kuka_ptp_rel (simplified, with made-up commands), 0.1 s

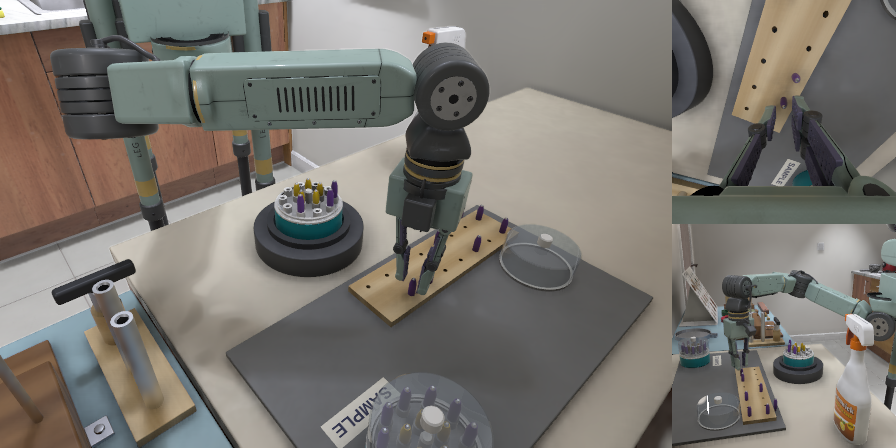R joints 29 109 -86 92 -71 93 -66, 723 180 68, 0 0 -100, 75 66 0, 20. Torso joints 617. Base. Camera 1065 -94 456, -73 34 -60, 40 92 2

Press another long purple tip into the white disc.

PTP_REL {A1 -0.02, A2 -0.22, A3 -0.22, A4 0.13, A5 -0.23, A6 -0.23, A7 0.06}
